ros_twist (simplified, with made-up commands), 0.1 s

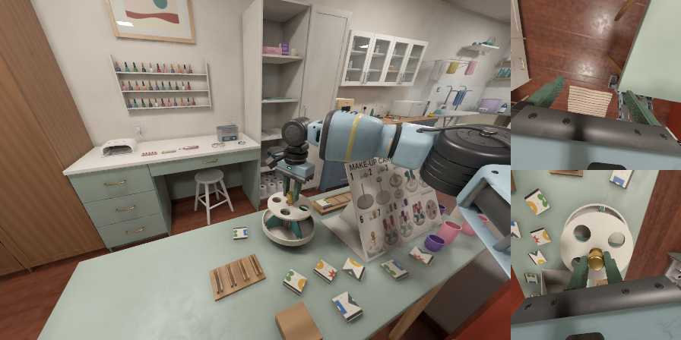R 600 -313 157, 0 0 -100, 94 34 0, 28. L 344 429 169, 1 0 -100, 0 -100 0, 110. Base. Camera 215 -34 474, 83 -33 -44, -37 -93 0

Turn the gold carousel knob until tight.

right_twist: {linear: {x: 0.000, y: 0.000, z: 0.000}, angular: {x: 0.02, y: -0.04, z: 0.02}}
right_gripper: {position: 0.044}
left_twist: {linear: {x: 0.000, y: 0.000, z: 0.000}, angular: {x: 0.00, y: 0.00, z: 0.00}}
left_gripper: {position: 0.110}
cmd_vel: {linear: {x: 0.000, y: 0.000}, angular: {z: 0.00}}
